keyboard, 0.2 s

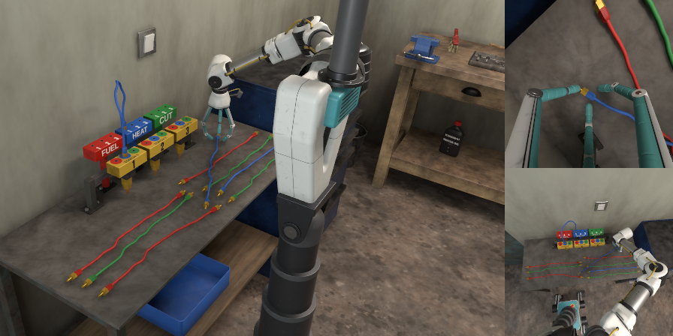R -58 913 1677, 1 99 13, -5 13 -99, 41, tips 0 -27 199, 23 14 199, -23 13 199. Base. Camera 929, 4 53 85, 100 -8 0

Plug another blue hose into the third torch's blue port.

> f1 x1
